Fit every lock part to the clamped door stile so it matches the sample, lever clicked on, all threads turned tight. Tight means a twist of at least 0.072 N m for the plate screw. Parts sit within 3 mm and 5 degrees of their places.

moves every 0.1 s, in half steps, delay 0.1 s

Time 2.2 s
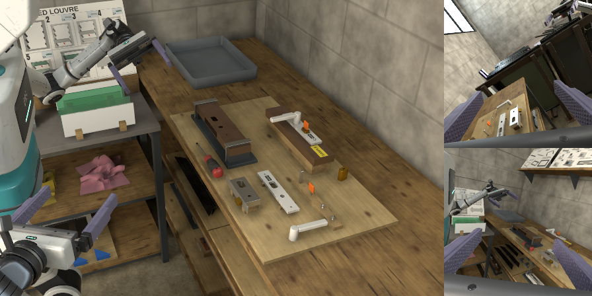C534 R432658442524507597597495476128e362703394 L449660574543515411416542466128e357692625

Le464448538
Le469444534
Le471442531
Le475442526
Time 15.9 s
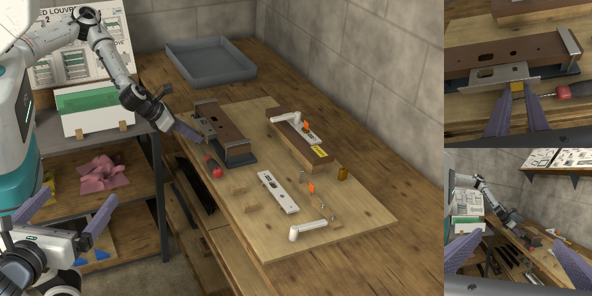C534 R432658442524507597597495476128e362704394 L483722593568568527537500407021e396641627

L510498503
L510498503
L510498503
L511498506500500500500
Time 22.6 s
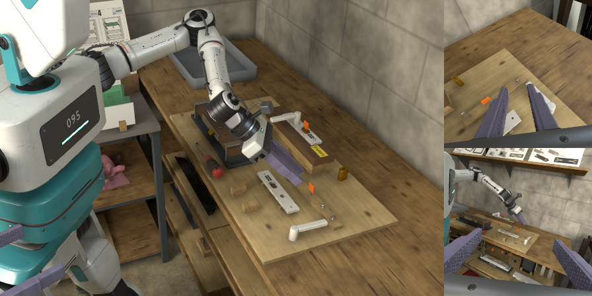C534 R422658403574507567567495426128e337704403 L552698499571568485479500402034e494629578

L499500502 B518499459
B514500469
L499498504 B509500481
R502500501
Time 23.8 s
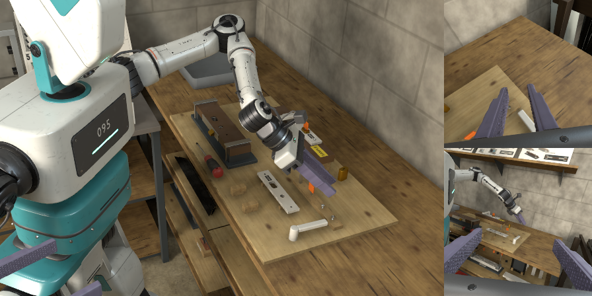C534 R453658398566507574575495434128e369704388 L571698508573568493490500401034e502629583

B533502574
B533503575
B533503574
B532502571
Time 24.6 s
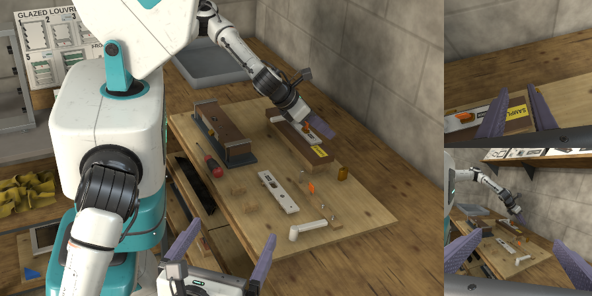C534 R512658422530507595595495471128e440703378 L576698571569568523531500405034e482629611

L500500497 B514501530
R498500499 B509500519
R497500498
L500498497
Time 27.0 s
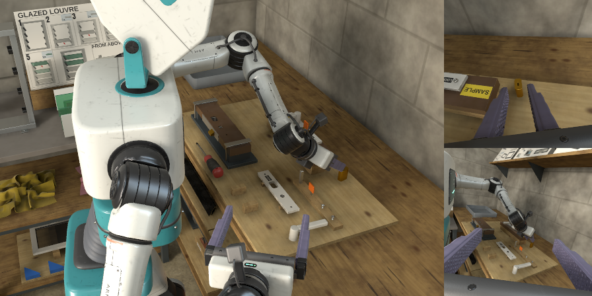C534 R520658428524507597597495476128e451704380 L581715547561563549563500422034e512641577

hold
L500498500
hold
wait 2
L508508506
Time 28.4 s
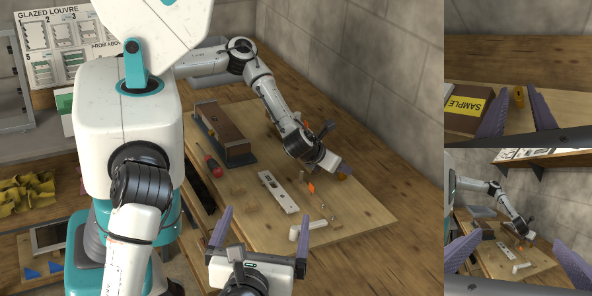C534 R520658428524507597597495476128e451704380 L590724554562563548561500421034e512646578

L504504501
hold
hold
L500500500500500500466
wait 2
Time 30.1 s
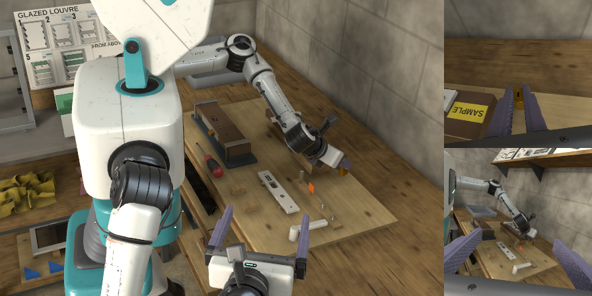C534 R520658428524507597597495476128e451704380 L590717554562563547561500421017e511642580

L498438513
L496434522498500499500
L490450523489494494500
L484470521480488490500
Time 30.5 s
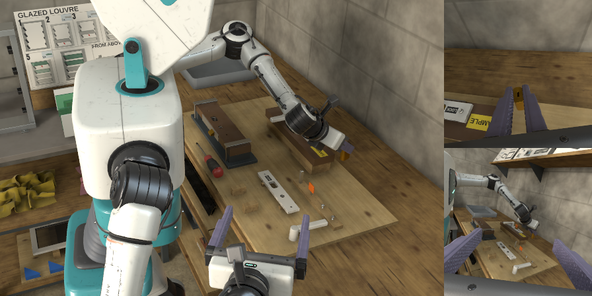C534 R520658428524507597597495476128e451704380 L589703558562564546562496422017e507634585

L485480516474484488500
L486486515471482488500
L485490514471482488500
L482490514471482488500
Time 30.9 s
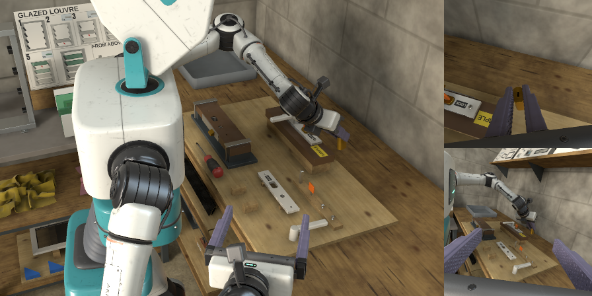C534 R520658428524507597597495476128e451704380 L586699562563567540570474434017e502634594

L482490514471482488500
L484490515472482491500
L484490515472482491500
L482492514472482491500
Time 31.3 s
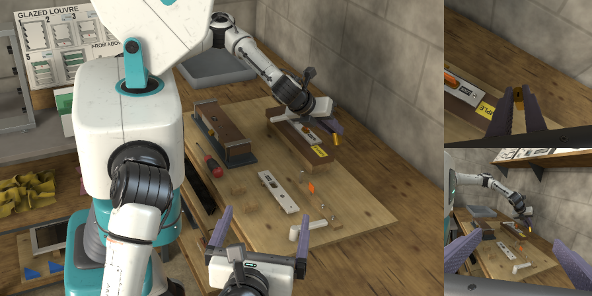C534 R520658428524507597597495476128e451704380 L582697564563570534575457449017e496636602

L480494513472480491500e472500527
L480494513470480493500e471504528
L482492514470480493500e467506530
L482492514470480493500e469510527
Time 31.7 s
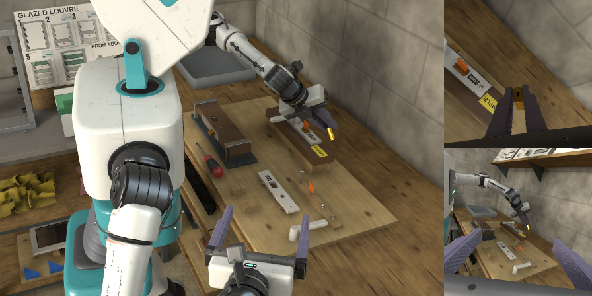C534 R520658428524507597597495476128e451704380 L578696567563572528577443473017e489637608

L480494513472482494500e467510527
L479494514471480495500
L481496515471480495500
L480494513471480495500
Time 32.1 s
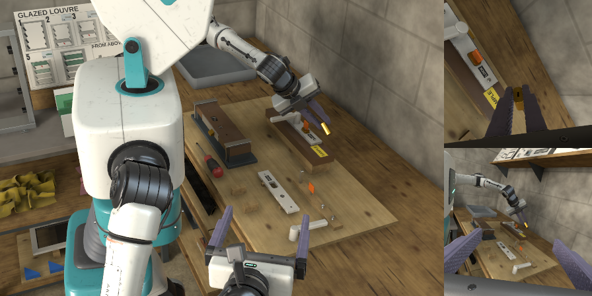C534 R520658428524507597597495476128e451704380 L573695570563575521577436499017e481640614

L480494513471480495500
L480494513472480497500
L479496514471478498500
L480496513471478498500
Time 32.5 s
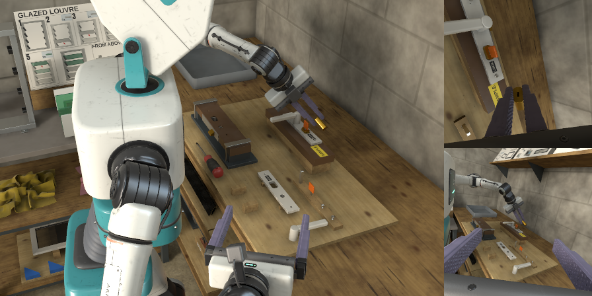C534 R520658428524507597597495476128e451704380 L569693573563576514572436525017e473642619

L480496513471480498500
L479496514470480500500
L479496514472478501500
L479496511472478501500
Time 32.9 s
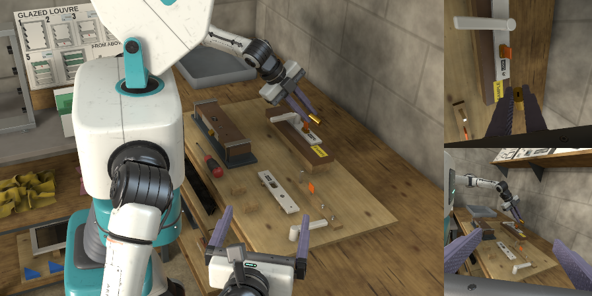C534 R520658428524507597597495476128e451704380 L564693577562578506564445554017e465643622

L479498511472480501500
L479498514472478501500
L479496514473478502500
L479496511472478504500
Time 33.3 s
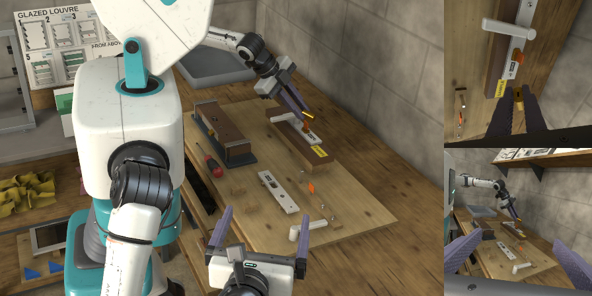C534 R520658428524507597597495476128e451704380 L559692579561579499554460574017e457644624

L479498511472478504500
L479498514472478504500
L478498513472478504500
L479498511474480505500
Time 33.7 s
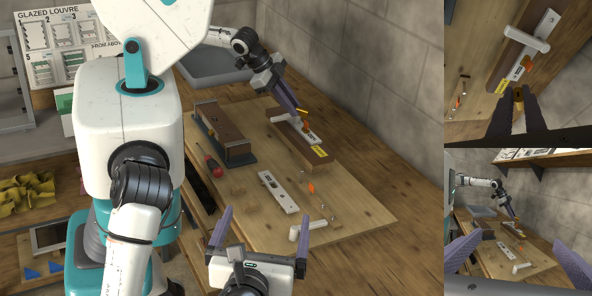C534 R520658428524507597597495476128e451704380 L555692582559580492542477588017e449645626

L488498506485488504500
hold
hold
hold
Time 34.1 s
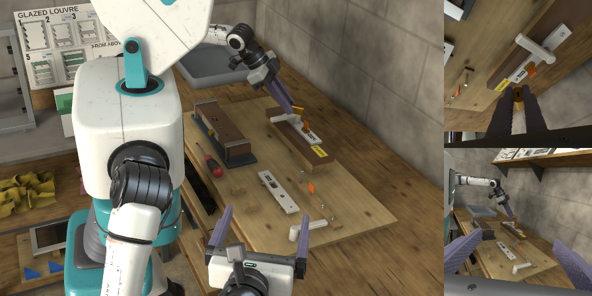C534 R520658428524507597597495476128e451704380 L552692583559580489536487592017e447645626

hold
L491498506488490503500
L482498511475482506500
L476498515472478507500
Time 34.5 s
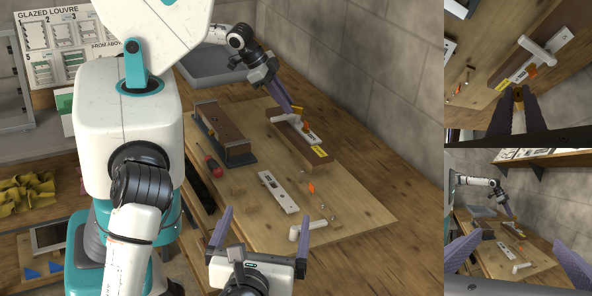C534 R520658428524507597597495476128e451704380 L550691584558580486530496595017e444645626

L478500513472478507500
L478500513474478508500
L479498514473478509500
L479498511473478509500
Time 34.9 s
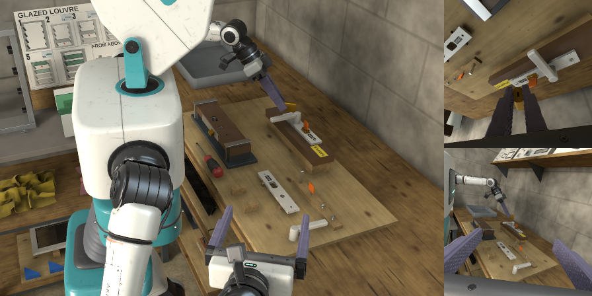C534 R520658428524507597597495476128e451704380 L545691587556580478512518598017e437645626

L479498511474478511500
L478498513474478511500
L478500513474478511500
L478500513475478513500
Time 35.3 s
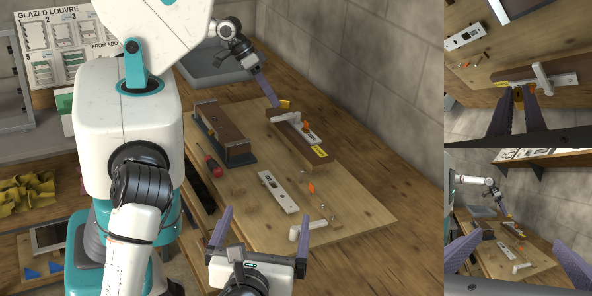C534 R520658428524507597597495476128e451704380 L540691590554579471491540591017e431645626

L478500513475478513500
L478500513475478513500
L476500512475480513500
L477500510476480515500
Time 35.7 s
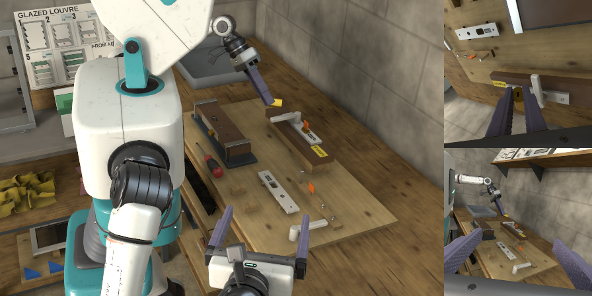C534 R520658428524507597597495476128e451704380 L535691593551578465474553580017e426645625

L479502511476478515500
L478502513476478515500
L478502513477480517500
L478500513477480517500
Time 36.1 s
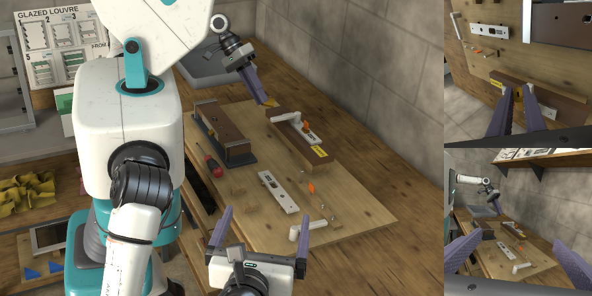C534 R520658428524507597597495476128e451704380 L530692596547577457452563561017e423645624

L478500513477478517500
L476502512477478517500
L476502512477480517500e488504499
L477502510478480519500e490506500
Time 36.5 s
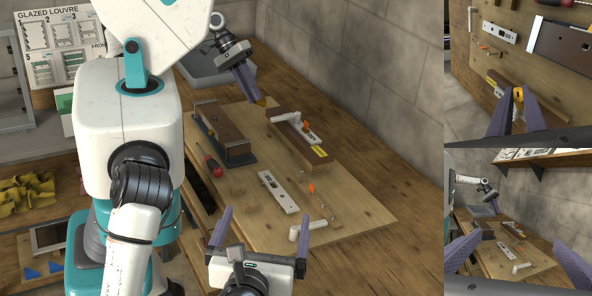C534 R520658428524507597597495476128e451704380 L524692598544575451435565540017e420645623

L479502511478480519500e490502500
L478502513478480519500e494498498
L478502513479480521500e493500500
L477504510479482521500e496502499
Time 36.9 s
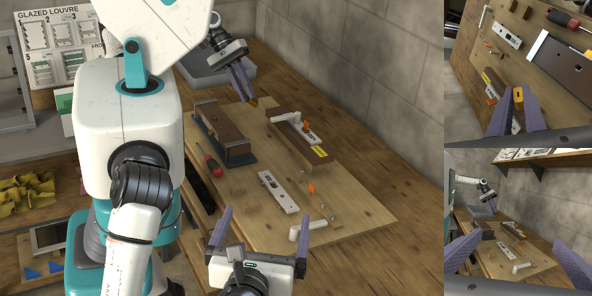C534 R520658428524507597597495476128e451704380 L520692601542573446422559520017e418645623

L477504510479482521500
L476504512480480523500
L476504512480482523500
L477504510480482523500
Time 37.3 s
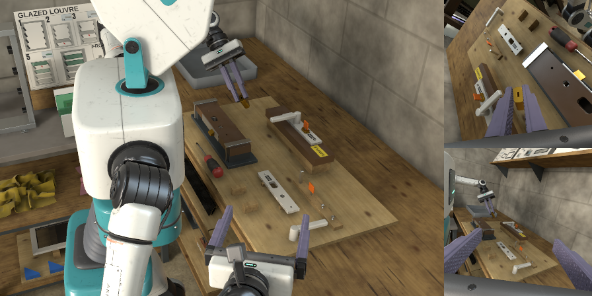C534 R520658428524507597597495476128e451704380 L514693603538570440412547499017e417645623

L477504510480482523500
L477504510482482524500
L479506511482482524500
L477508510482482524500
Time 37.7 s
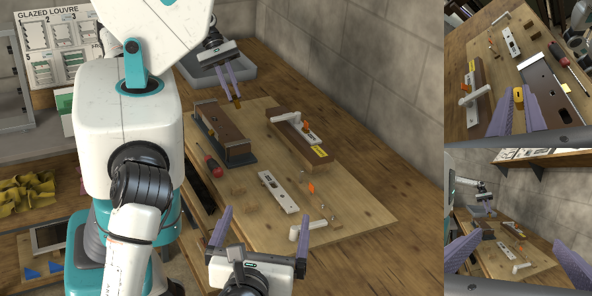C534 R520658428524507597597495476128e451704380 L509695606534567434406526478017e417645622

L476508509482482527500
L476508512482484527500
L473512512483486525500
L462524517487488518500
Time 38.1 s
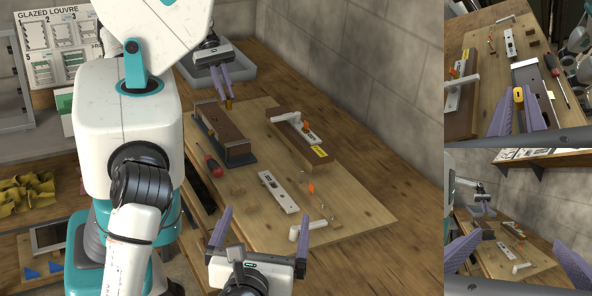C534 R520658428524507597597495476128e451704380 L504697608530564429406506466017e417645622

L453534519493492510500
L456538515
L471536508500500503500
L486522502
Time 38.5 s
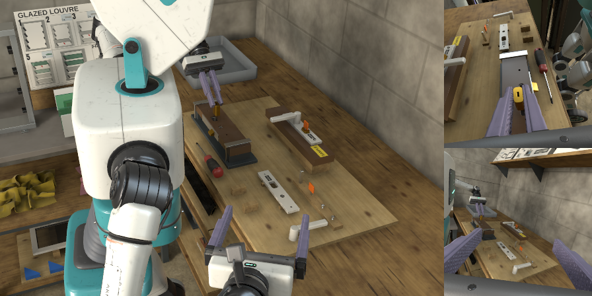C534 R520658428524507597597495476128e451704380 L495705611529563428407500462017e413644621

hold
hold
hold
L500502500
L502506501498500499500
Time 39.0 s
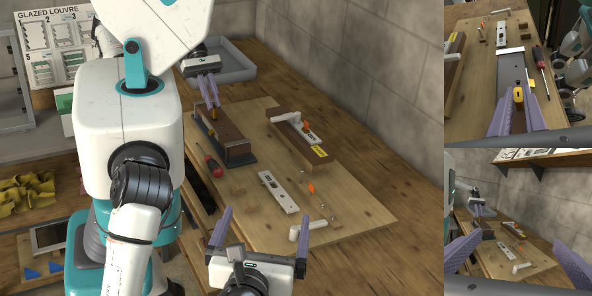C534 R520658428524507597597495476128e451704380 L494706611529563428407500462017e413644621

L502508501
L500510500
L500512500
L500510500
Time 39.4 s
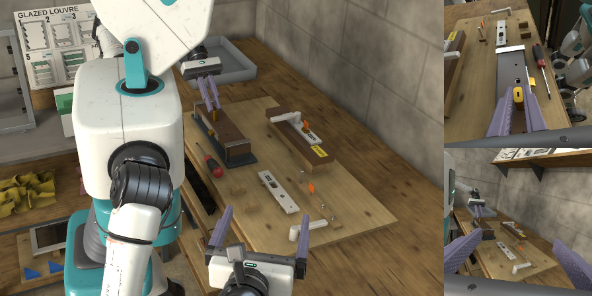C534 R520658428524507597597495476128e451704380 L495709611529563428407500462017e414644622

L500510500
L500510500
L500510500
L500510500
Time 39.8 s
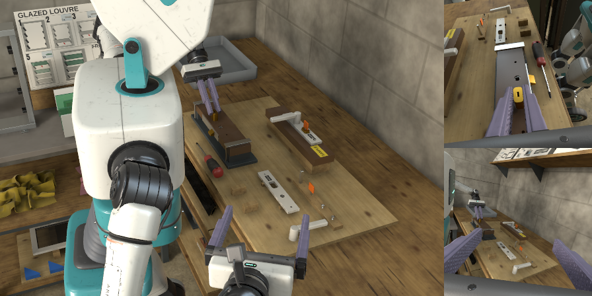C534 R520658428524507597597495476128e451704380 L495711611529563428407500462017e415644622

L500510500
L500510500
L500510500
L500508500
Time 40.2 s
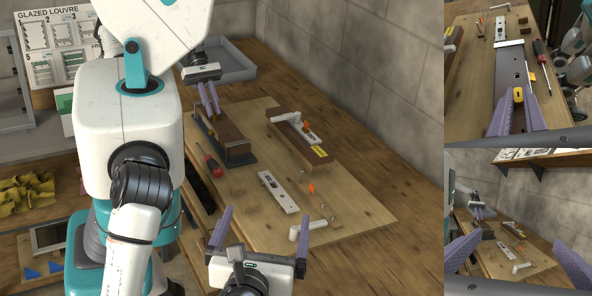C534 R520658428524507597597495476128e451704380 L495713611529563428407500462017e416644622

hold
L500502500
hold
hold
L500502500500500500512
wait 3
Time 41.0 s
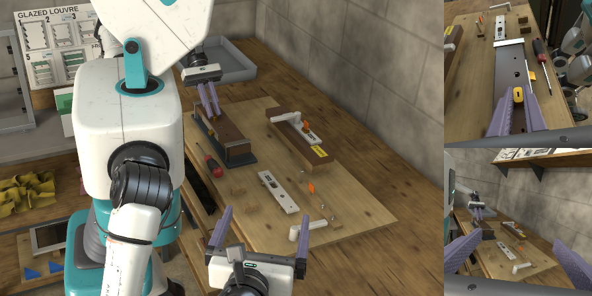C534 R520658428524507597597495476128e451704380 L495714611529563428407500462029e416644622

hold
hold
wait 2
L498488503
L496476509
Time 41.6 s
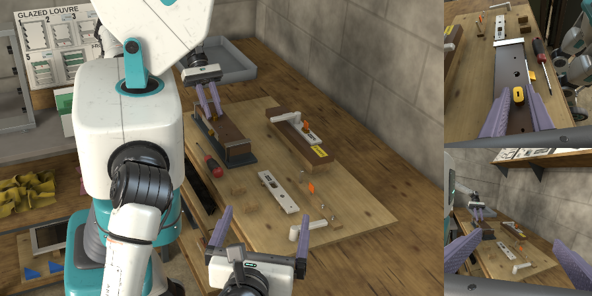C534 R520658428524507597597495476128e451704380 L495713611529563428407500462029e415644622

L494464515e487504498
L496456515
L511456498
L534460475500500500497
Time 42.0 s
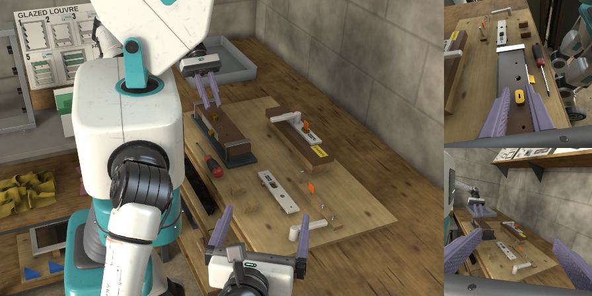C534 R520658428524507597597495476128e451704380 L495704613530563428407500462029e414644621

L553472453
L567484438497500500500
L572494432496500499500
L572500429497500498500
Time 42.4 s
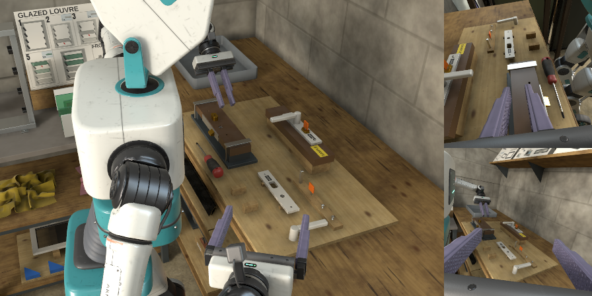C534 R520658428524507597597495476128e451704380 L511700599529562427407499463026e420645623

L570502430
L570504430497498498500
L570508430
L570512430497500498500
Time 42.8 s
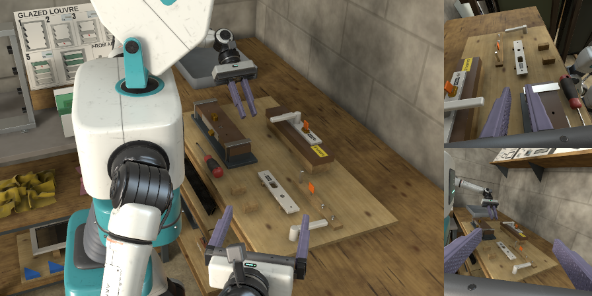C534 R520658428524507597597495476128e451704380 L527701583530560426407500463026e431647626

L569514429497500498500
L568516431
L568518431498498499500e570506498
L566522432497498498500
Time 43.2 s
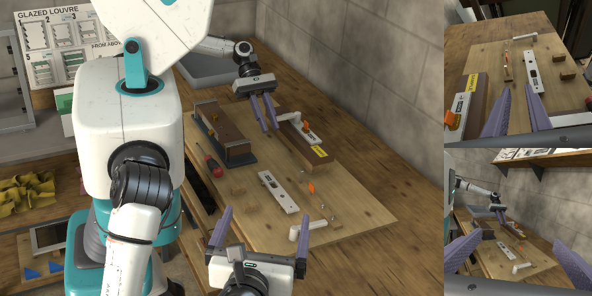C534 R520658428524507597597495476128e451704380 L542705567530558425407500463026e447649626

L560526438
L548530443498500499500
L533530460
L521524476
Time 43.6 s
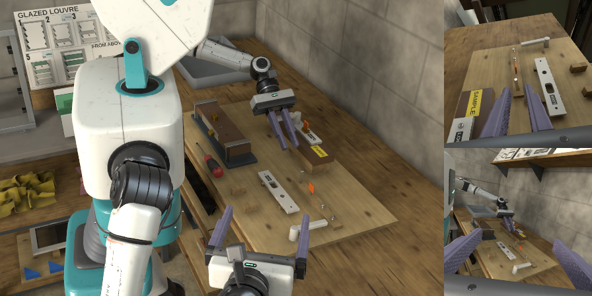C534 R520658428524507597597495476128e451704380 L551711557530557424407500463026e460653623

L508514489
L502504497
hold
hold
L504508491
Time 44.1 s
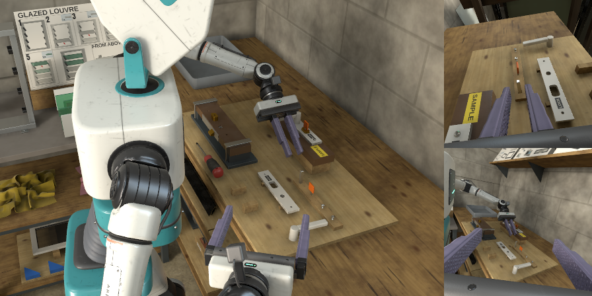C534 R520658428524507597597495476128e451704380 L553713555531557424407500463026e461654623

L507516480
L509522472500498500500
L513524467
L513524467
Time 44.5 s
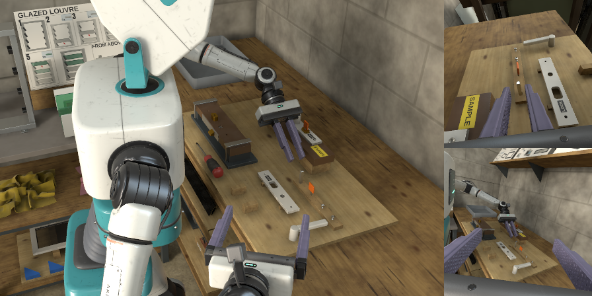C534 R520658428524507597597495476128e451704380 L554716551531557424408500462026e465656621

L511522473
L507516480
L506510485
L504506491
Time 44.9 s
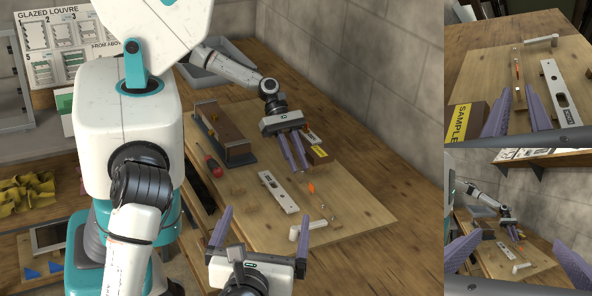C534 R520658428524507597597495476128e451704380 L557721545531557424408500462026e469658620

L501504496
hold
hold
L500500500500500500474
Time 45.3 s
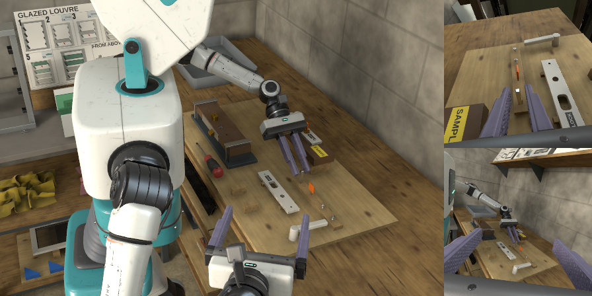C534 R520658428524507597597495476128e451704380 L557721544531557424408500462026e469658619

hold
hold
hold
hold
hold
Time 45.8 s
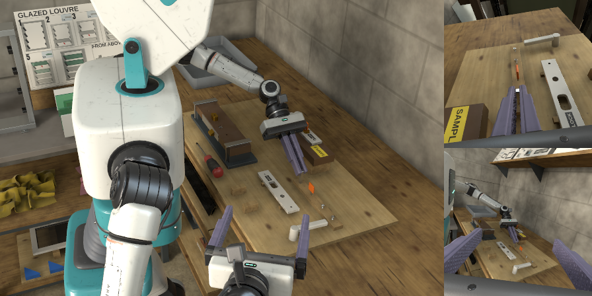C534 R520658428524507597597495476128e451704380 L557721544531557424408500462007e469658619

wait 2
L500490500
L500480500
L500470500
L500462503
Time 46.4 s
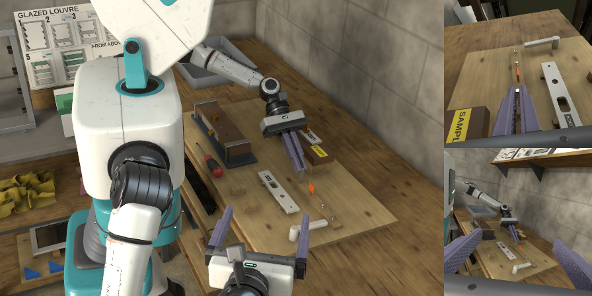C534 R520658428524507597597495476128e451704380 L557717544532557424408500462007e468656620

L500454517e490474507
L498450536
L478454556
L455460569
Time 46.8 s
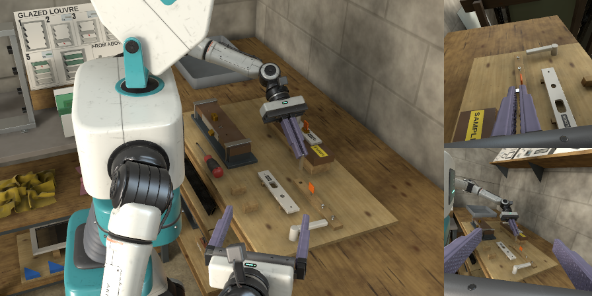C534 R520658428524507597597495476128e451704380 L554706554532557425408500461007e463651622

L443466572
L437472570
L434478570
L431482568
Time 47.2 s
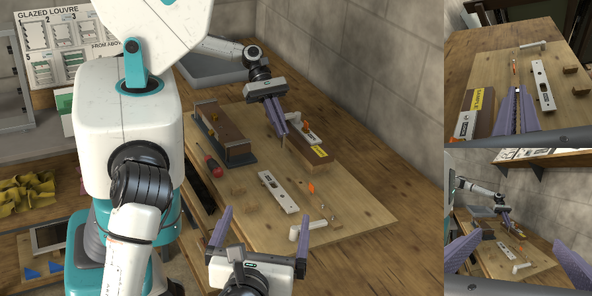C534 R520658428524507597597495476128e451704380 L541700568532557425408501461007e446649626

L431486568
L429490567
L426492567
L425496566
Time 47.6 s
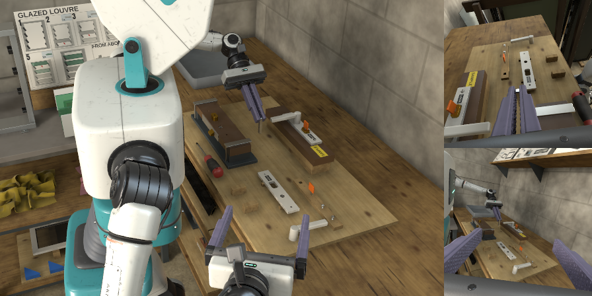C534 R520658428524507597597495476128e451704380 L525698583532557424408501461007e429646625

L424500563
L422506559500502503500
L427512550e453500489
L434518540500502500500e456502489
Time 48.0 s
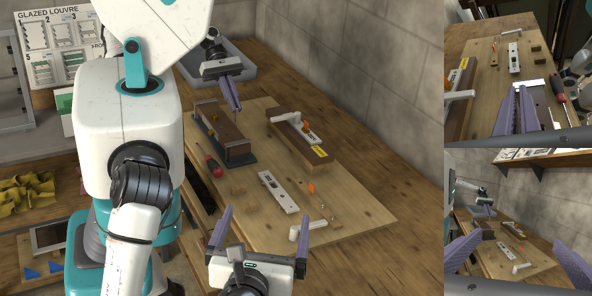C534 R520658428524507597597495476128e451704379 L506699597531557424408500462007e417645623

L449522524
L466522512
L482514504
hold
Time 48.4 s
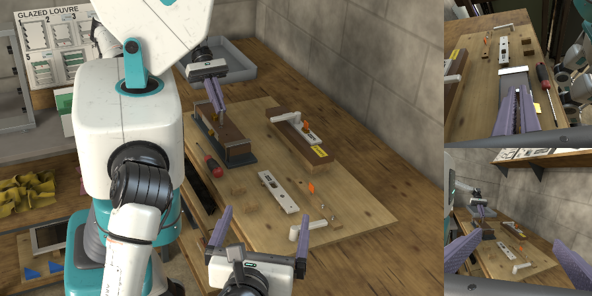C534 R520658428524507597597495476128e451704380 L499703599531557424407500462007e412644621

L500502500
hold
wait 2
L501502498
L501504498
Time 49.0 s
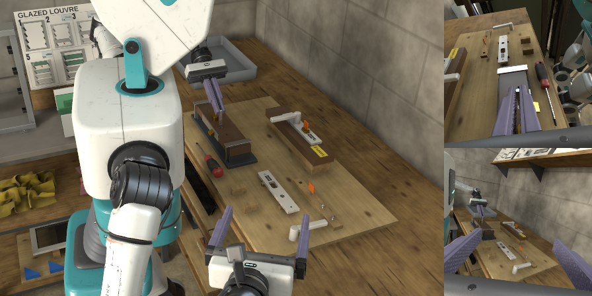C534 R520658428524507597597495476128e451704380 L499703599531557424407500462007e412644621

L500508500
L502510501
L500512500
L500512500
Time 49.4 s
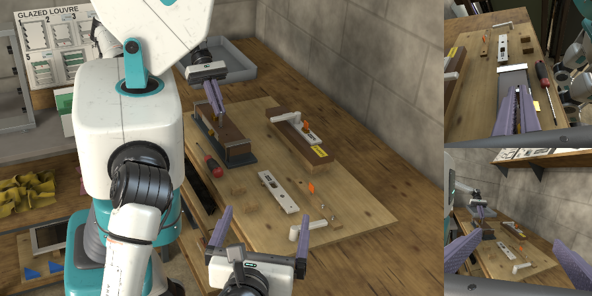C534 R520658428524507597597495476128e451704380 L499705599531557424407500463007e413645621

L500510500
L500510500
L500510500
L500512500
